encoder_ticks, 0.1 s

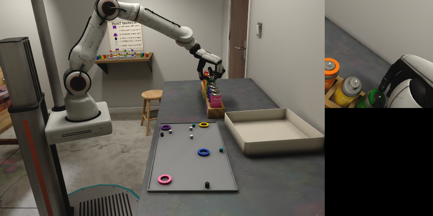R joints -6 24 94 -43 34 43, 763 34 126, 5 -1 -100, 94 -34 5, 11, tips 23 43 152, 25 90 154, 9 62 105, -14 57 94, -30 56 85. Torso joints 481. Base. Camera 142 -1244 517, 23 90 -36, 96 -27 -6
1977,2326,3113,1559,2436,2535,11,23,43,152,25,90,154,9,62,105,-14,57,94,-30,56,85,481,0,0,2048

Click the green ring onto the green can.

1977,2342,3123,1544,2422,2561,12,24,43,154,25,90,156,9,62,101,-14,57,90,-30,56,81,480,0,0,2048
